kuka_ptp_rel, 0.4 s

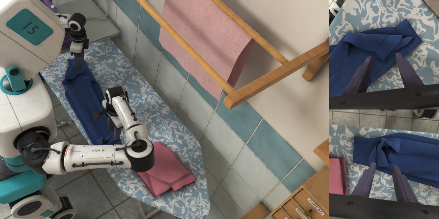R joints 104 34 -108 118 96 -76 80, 373 -116 70, 0 0 -100, -3 100 0, 39. L joints 56 62 -52 115 79 -103 11, 405 307 64, -1 0 -100, 58 81 0, 54. Torso joints 375. Base. Camera -20 -817 1361, 40 44 -80, 84 -52 14

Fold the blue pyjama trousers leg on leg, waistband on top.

R: PTP_REL {A1 -0.77, A2 -0.75, A3 -0.40, A4 0.64, A5 -1.08, A6 0.64, A7 1.57}
R: GRIP(36.2)
L: PTP_REL {A1 -0.92, A2 0.16, A3 -0.76, A4 0.99, A5 -0.97, A6 1.42, A7 -7.31}
